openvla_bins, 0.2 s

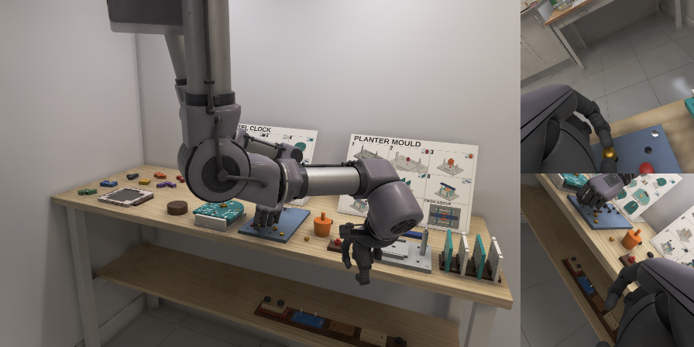R 202 216 786, -4 95 30, -6 -30 95, 20, tips 15 22 108, 23 71 110, 5 43 74, -11 40 66, -27 38 59. L -2 170 1147, -17 92 35, 17 -32 93, 3, tips 15 -32 108, 22 -56 109, 5 -44 66, -12 -42 59, -28 -39 53. Base. Camera 511, 2 -96 -28

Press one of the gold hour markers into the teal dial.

128 128 128 128 128 128 54 128 128 128 128 128 128 128 128 128 128 128 128 128 128 128 128 126 128 128 128 128 0 128 128 128 128 128 128 128 128 128 128 128 128 128 128 128 128 128 128
